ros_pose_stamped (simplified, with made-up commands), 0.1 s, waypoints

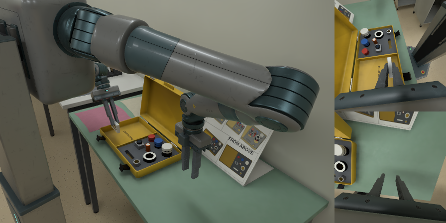R 298 -362 137, 0 0 -100, -18 -98 0, 41. L 326 130 112, -11 -56 -82, -98 19 0, 13. Base. Camera -258 -808 743, 62 63 -47, 71 -70 1
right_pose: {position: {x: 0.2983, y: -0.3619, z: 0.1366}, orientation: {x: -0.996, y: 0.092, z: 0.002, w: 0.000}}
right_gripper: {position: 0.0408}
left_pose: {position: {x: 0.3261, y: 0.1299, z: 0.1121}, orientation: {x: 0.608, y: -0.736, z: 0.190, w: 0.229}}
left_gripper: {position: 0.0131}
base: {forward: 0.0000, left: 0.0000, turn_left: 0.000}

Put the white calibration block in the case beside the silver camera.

right_pose: {position: {x: 0.2977, y: -0.3623, z: 0.1366}, orientation: {x: -0.996, y: 0.093, z: 0.001, w: 0.002}}
left_pose: {position: {x: 0.3154, y: 0.0900, z: 0.1104}, orientation: {x: 0.599, y: -0.742, z: 0.190, w: 0.233}}
left_gripper: {position: 0.0000}
